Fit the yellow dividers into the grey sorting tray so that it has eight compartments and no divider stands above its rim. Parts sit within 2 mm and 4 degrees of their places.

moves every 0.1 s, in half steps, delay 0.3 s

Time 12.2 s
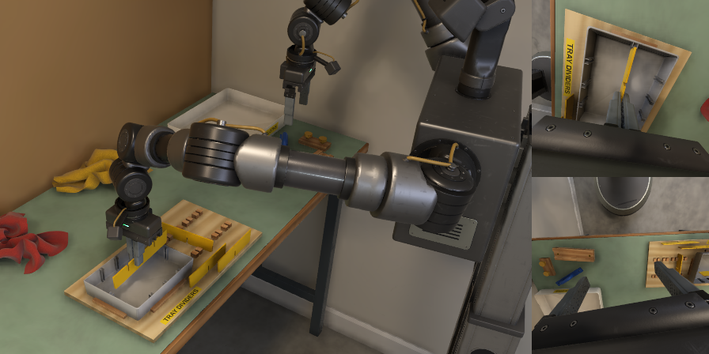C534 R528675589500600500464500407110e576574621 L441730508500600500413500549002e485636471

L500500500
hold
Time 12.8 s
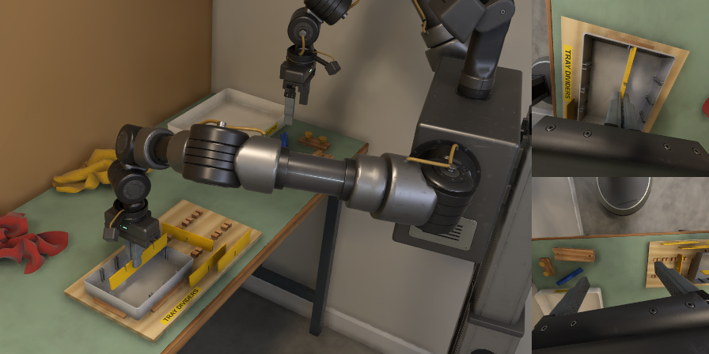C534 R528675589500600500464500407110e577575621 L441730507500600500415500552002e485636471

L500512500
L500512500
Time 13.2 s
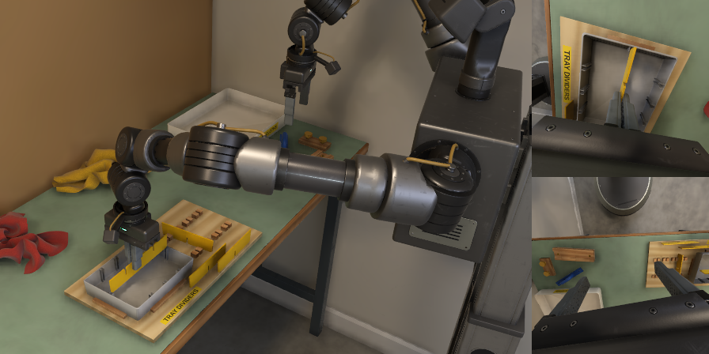C534 R529675589500600500464500407110e577575621 L441732507500600500415500552002e485637470

L502512500
L500512500
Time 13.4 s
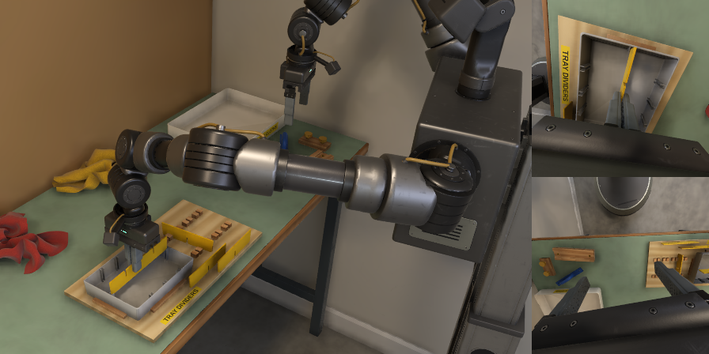C534 R529675589500600500464500407110e577575621 L441733507500600500415500552002e485638471

L500512500
L500512500
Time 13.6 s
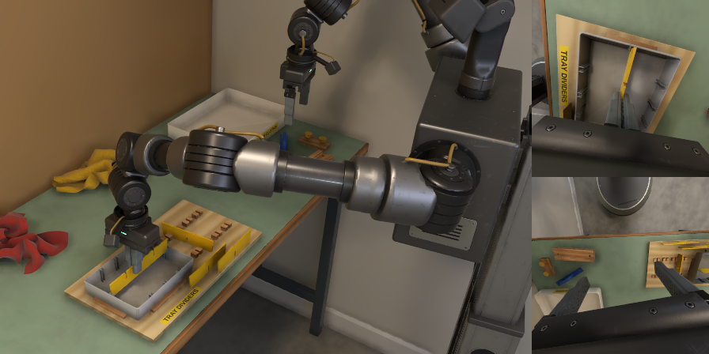C534 R529675589500600500464500407110e577575621 L441734507500600500415500552002e485639471

L500512500
L500512500
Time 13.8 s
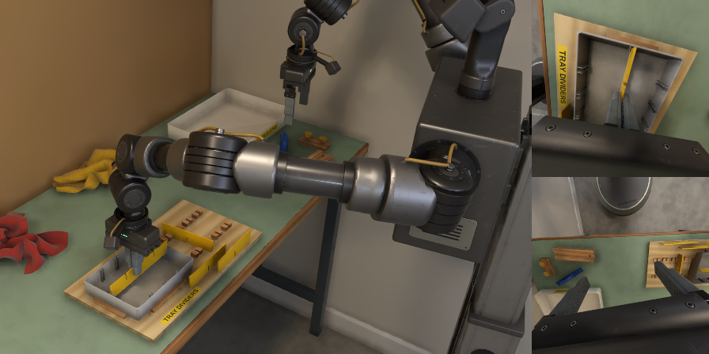C534 R529675589500600500464500407110e577575621 L441736507500600500415500552002e485640471

L502510500
L502510500
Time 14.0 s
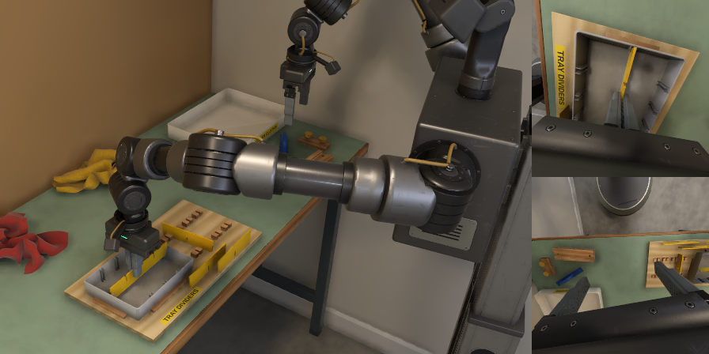C534 R529675589500600500464500407110e577575621 L441737507500600500415500552002e485641471

L500512500
L500512500500500500516
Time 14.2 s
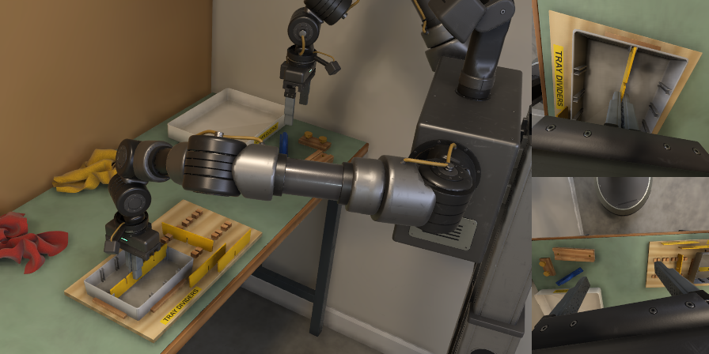C534 R529675589500600500464500407110e577575621 L441738507500600500415500552002e484642471

hold
hold
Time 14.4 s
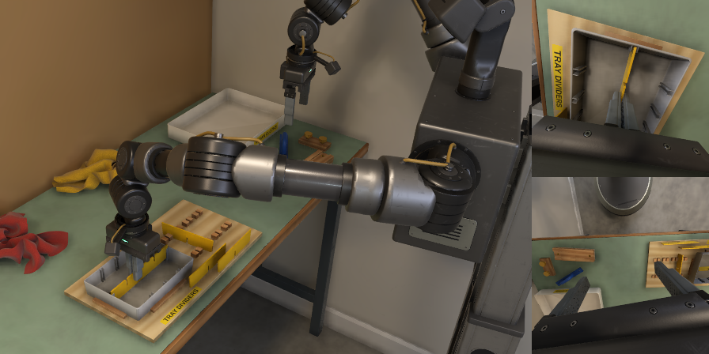C534 R529675589500600500464500407110e577575621 L441739507500600500415500552002e484643471

L500500500
hold
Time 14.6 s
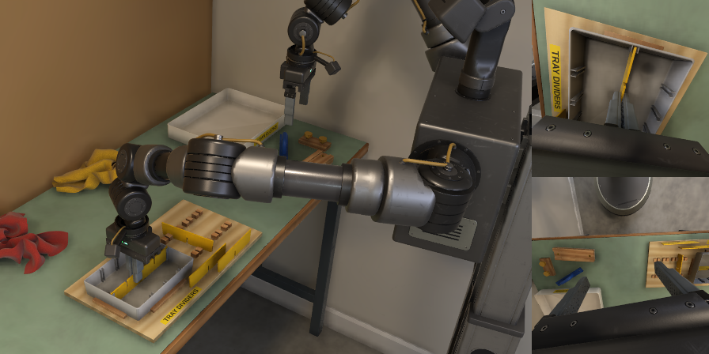C534 R529675589500600500464500407110e577575621 L441740507500600500415500552003e484644472

hold
L500482500
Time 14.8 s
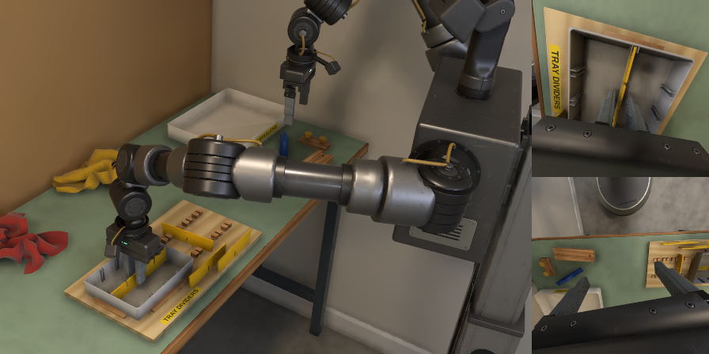C534 R529675589500600500464500407110e577575621 L441741507500600500415500552018e484644472

L500464500
L500448500500500500503
L506446501
L523462507
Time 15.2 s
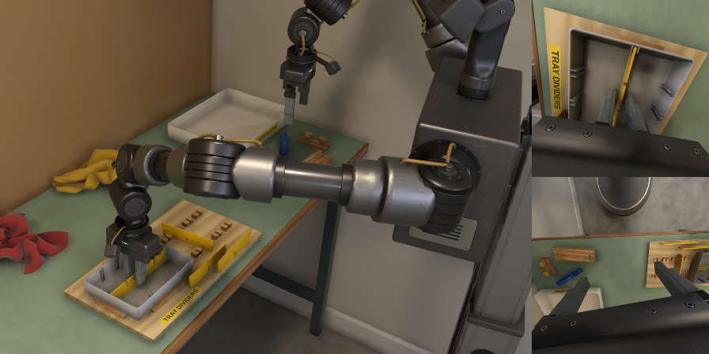C534 R528675589500600500464500407110e577575621 L441740507500600500415500552018e484643472

L545482513
L570498522
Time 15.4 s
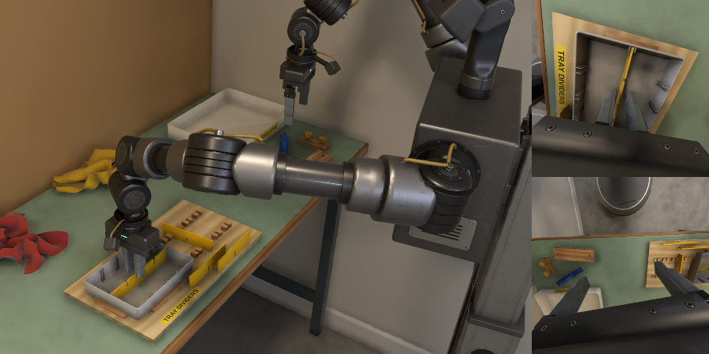C534 R528675589500600500464500407110e577575621 L441735507500600500415500552018e485640471

L587500528
L601504532e501492478
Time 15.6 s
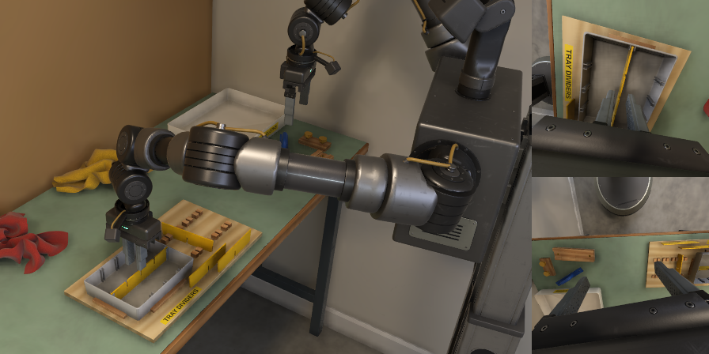C534 R529675589500600500464500407110e577575621 L442730508500600500415500552021e485636469

L601504532e501492492
L595508529
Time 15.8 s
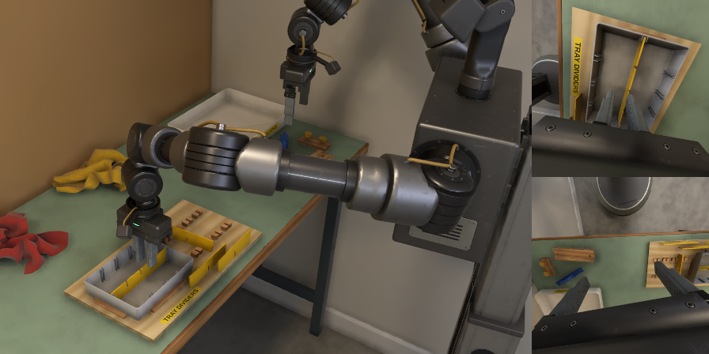C534 R529675589500600500464500407110e577575621 L449730510500600500415500552021e485635466

L584512526
L558510519
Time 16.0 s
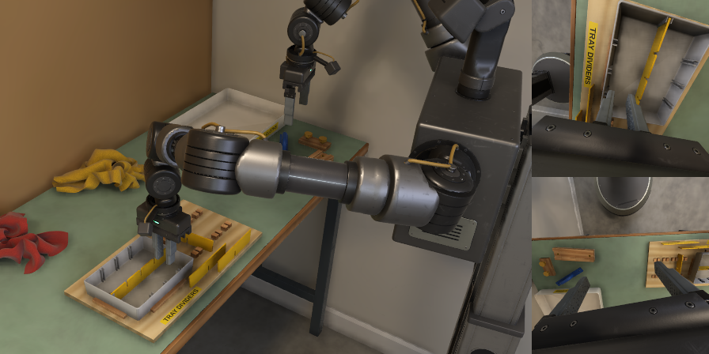C534 R528675589500600500464500407110e576575621 L459730513500600500415500552021e485635464

L531506510
L512502503
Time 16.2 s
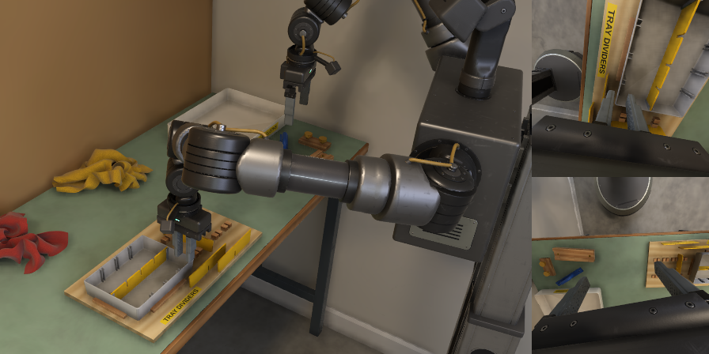C534 R529675589500600500464500407110e576575621 L469731516499600500415500552021e485634464

hold
hold
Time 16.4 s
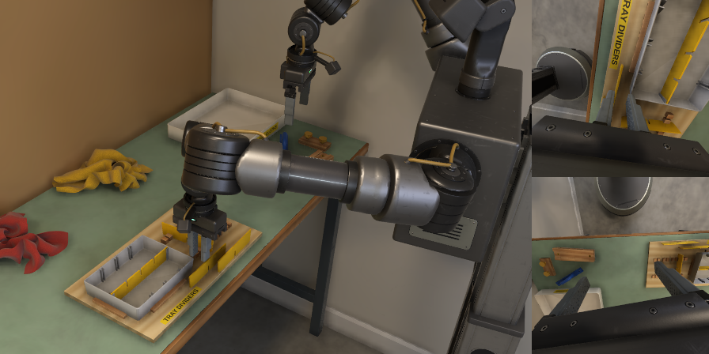C534 R529675589500600500464500407110e576574621 L476732518500600500415500552021e485635465

hold
L502512500
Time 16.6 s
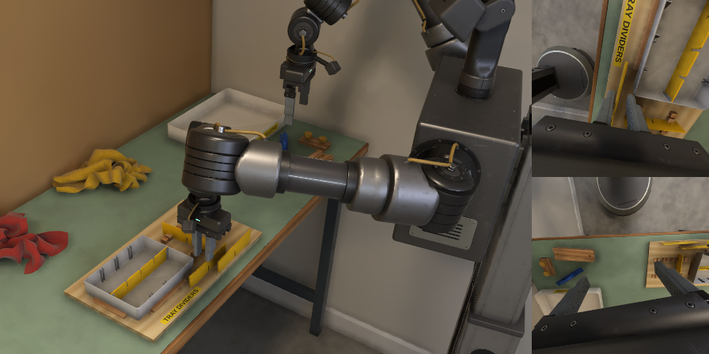C534 R529675589500600500464500407110e576574621 L477732518500600500415500552021e485635465

L502526500
L502540500
L500542500
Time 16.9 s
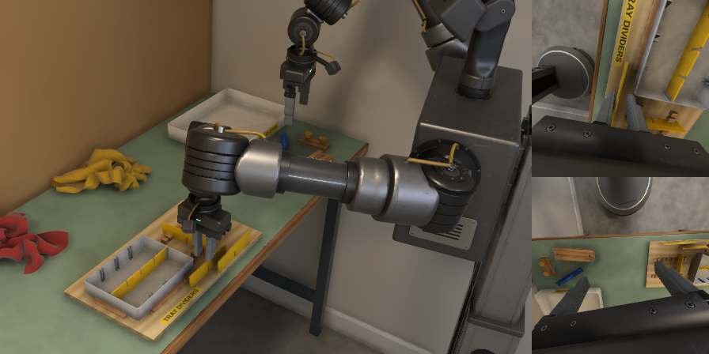C534 R529675589500600500464500407110e576574621 L477732519500600500415500552021e485635465

L500532500
L500520500500500500479
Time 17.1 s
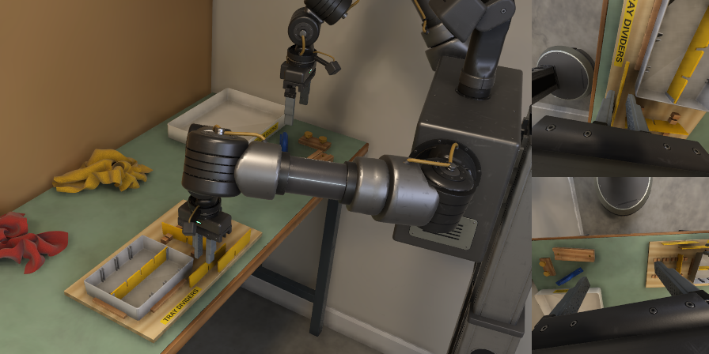C534 R529675589500600500464500407110e576574621 L478735519500600500415500552021e485637465

L500508500
hold
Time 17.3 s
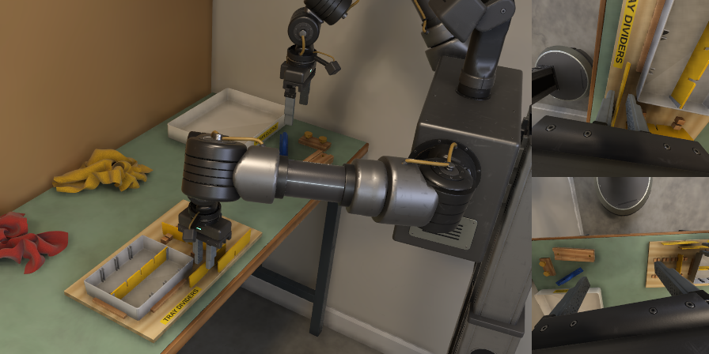C534 R529675589500600500464500407110e576574621 L478739519500600500415500552021e484640466

hold
L500496500
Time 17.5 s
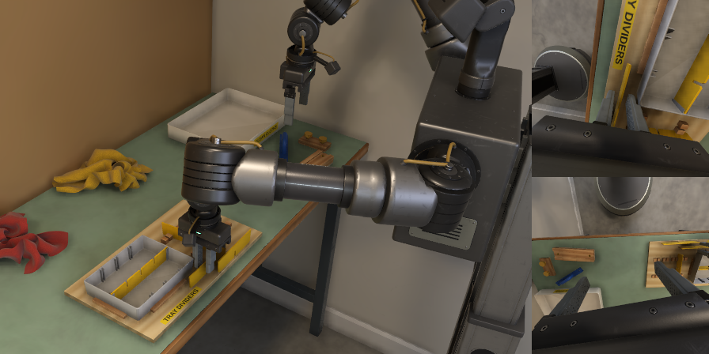C534 R528675589500600500464500407110e576574621 L478741519500600500415500552021e484642466

L500480500
L500458500
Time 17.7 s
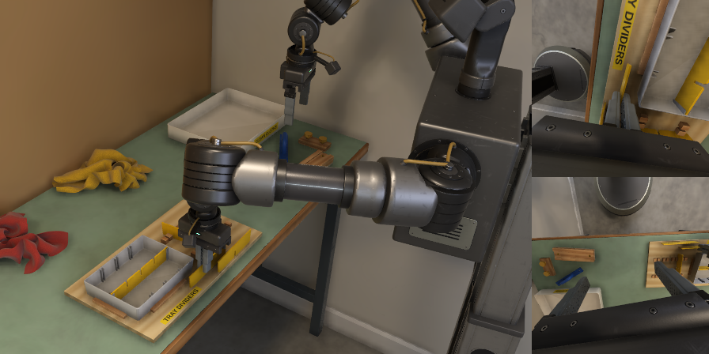C534 R529675589500600500464500407110e576574621 L478742519500600500415500552002e484642466

L500434500e505450493
L500424498500498500500e507444491
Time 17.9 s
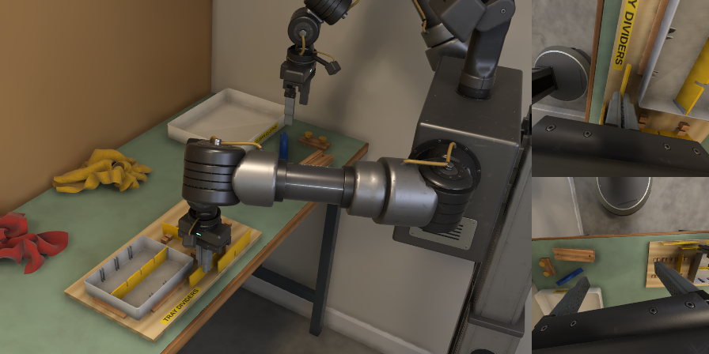C534 R529675589500600500464500407110e576574621 L478741519500600500415500552002e484642466

L494440497500492500500
L485472490500480500500
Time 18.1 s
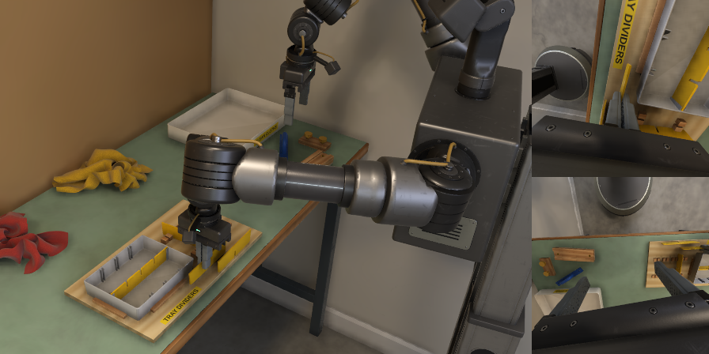C534 R528675589500600500464500407110e576574621 L477738519500600500415500552002e484640465

L466490482500460500500
L453498474500444500500
